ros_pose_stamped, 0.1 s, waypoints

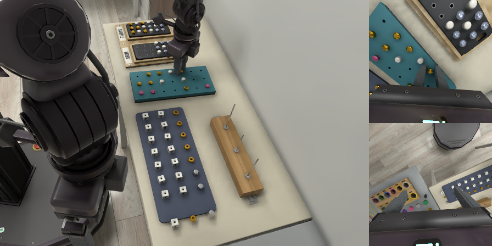R 406 -326 258, 0 0 -100, 0 100 0, 110. L 501 213 30, 0 0 -100, 44 90 0, 21. Base. Camera 496 -490 693, 4 60 -80, 99 8 12
right_pose: {position: {x: 0.4056, y: -0.3255, z: 0.2576}, orientation: {x: 0.000, y: -1.000, z: -0.001, w: 0.001}}
right_gripper: {position: 0.1100}
left_pose: {position: {x: 0.5008, y: 0.2131, z: 0.0299}, orientation: {x: -0.225, y: -0.974, z: 0.002, w: 0.002}}
left_gripper: {position: 0.0214}
base: {forward: 0.0000, left: 0.0000, turn_left: 0.000}

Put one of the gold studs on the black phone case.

right_pose: {position: {x: 0.4056, y: -0.3260, z: 0.2574}, orientation: {x: 0.000, y: -1.000, z: 0.000, w: 0.000}}
left_pose: {position: {x: 0.5005, y: 0.2135, z: 0.0264}, orientation: {x: -0.225, y: -0.974, z: 0.002, w: 0.001}}
base: {forward: -0.0001, left: 0.0002, turn_left: 0.000}
